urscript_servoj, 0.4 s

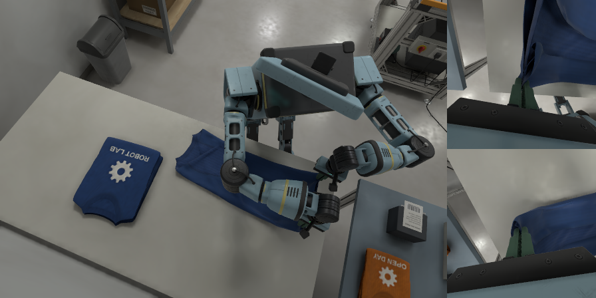R joints 122 17 -83 82 -94 102 100, 566 -78 147, 5 -10 -99, -59 -80 5, 3. L joints 119 23 -78 116 -84 99 57, 396 48 148, -3 -3 -100, -60 -80 5, 4. Torso joints 365. Base. Camera 679 -436 1159, -41 10 -91, 15 99 4
servoj([2.1296, 0.2966, -1.4438, 1.4235, -1.6465, 1.7755, 1.7485]) # right
rq_move(247) # right
servoj([2.0710, 0.4061, -1.3543, 2.0271, -1.4684, 1.7312, 0.9903]) # left
rq_move(247) # left
set_torso([0.365])
set_base([0.000, 0.000, 0.0000])

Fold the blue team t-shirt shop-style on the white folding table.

servoj([2.2309, 0.4094, -1.4883, 1.5615, -1.5297, 1.7563, 1.7899]) # right
rq_move(255) # right
servoj([2.1702, 0.3144, -1.3524, 2.0135, -1.3821, 1.7345, 1.0750]) # left
rq_move(255) # left
